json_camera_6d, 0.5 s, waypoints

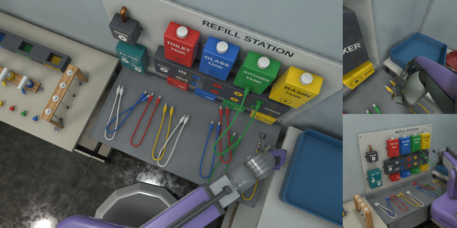R 360 126 1066, -6 -18 98, 98 16 9, 7, tips 17 29 104, 18 67 105, 7 36 86, -8 32 78, -18 32 70. Base. Camera 2017, -1 -25 -97
{"arm": {"position": [0.360, 0.126, 1.066], "rotation": [0.174, -0.970, -0.167, 0.983, 0.161, 0.091], "gripper": 0.007, "thumb": [0.017, 0.029, 0.104], "index": [0.018, 0.067, 0.105], "middle": [0.007, 0.036, 0.086], "ring": [-0.008, 0.032, 0.078], "little": [-0.018, 0.032, 0.070]}, "base": [0.000, 0.000, 0.000]}

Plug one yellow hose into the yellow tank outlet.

{"arm": {"position": [0.387, 0.146, 1.213], "rotation": [0.227, -0.970, -0.081, 0.974, 0.226, 0.024], "gripper": 0.006, "thumb": [0.017, 0.029, 0.104], "index": [0.018, 0.067, 0.105], "middle": [0.007, 0.036, 0.087], "ring": [-0.008, 0.031, 0.077], "little": [-0.018, 0.032, 0.071]}, "base": [0.000, 0.000, 0.000]}
